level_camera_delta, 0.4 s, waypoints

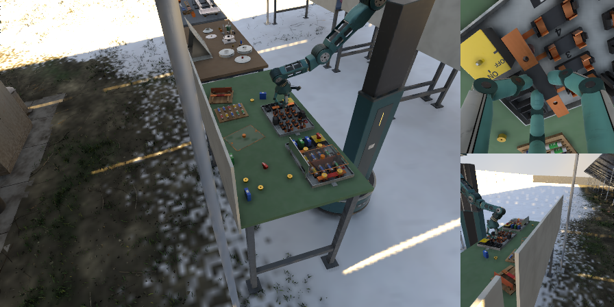R 243 977 1442, 0 100 0, -71 0 -71, 20, tips 0 -15 150, 21 12 152, -13 7 149. Base. Camera 1890, -6 69 72, 100 9 0

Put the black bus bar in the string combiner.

R497507501494502499486t500502499i489494495m502499499 B500500500
